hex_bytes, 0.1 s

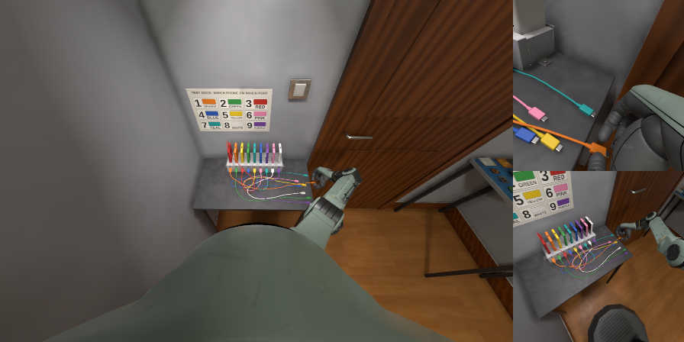R 338 873 526, -33 94 -10, -1 10 100, 7, tips 22 38 128, 24 75 130, 8 52 89, -13 48 80. Base. Camera 1644, 0 82 58, 100 0 0

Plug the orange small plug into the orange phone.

7F87FF8007EA76B7F8F10800800800800800800800800800800800800800800800
